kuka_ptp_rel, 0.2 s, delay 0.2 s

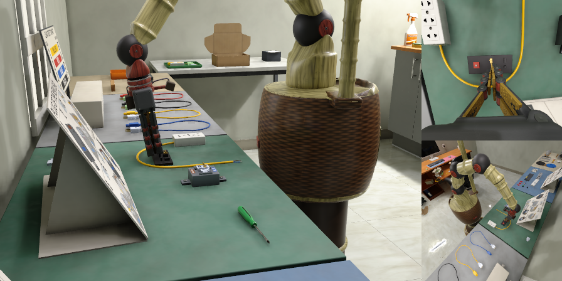R joints -26 27 34 83 3 45 11, 524 250 35, -16 -4 -99, -23 97 0, 0. Torso joints 241. Base. Camera 377 1470 419, -1 -96 -29, -100 1 -1

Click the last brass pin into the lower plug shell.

PTP_REL {A1 -1.41, A2 -2.26, A3 -0.14, A4 1.58, A5 -0.33, A6 0.09, A7 9.13}
GRIP(0.2)
